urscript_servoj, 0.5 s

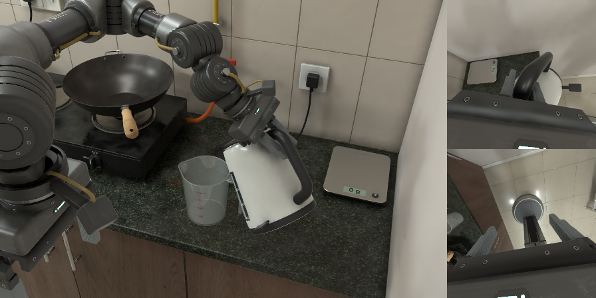R joints 152 -7 -122 108 -30 47 -147, 387 31 470, 0 0 -100, 0 -100 0, 110. L joints 88 88 -94 115 -42 -27 -96, 532 560 302, 73 11 -68, -19 -91 -36, 25. Torso joints 891. Camera 665 -226 893, -26 75 -60, 94 33 0
servoj([2.6529, -0.1178, -2.1363, 1.8857, -0.5200, 0.8168, -2.5689]) # right
rq_move(0) # right
servoj([1.5434, 1.5394, -1.6406, 2.0028, -0.7375, -0.4669, -1.6669]) # left
rq_move(198) # left
set_torso([0.891])

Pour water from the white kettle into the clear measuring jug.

servoj([2.6583, -0.1109, -2.1347, 1.8920, -0.5210, 0.8170, -2.5685]) # right
servoj([1.4878, 1.7951, -1.8698, 2.1472, -0.0636, -0.2751, -1.9486]) # left
rq_move(254) # left
set_torso([0.890])
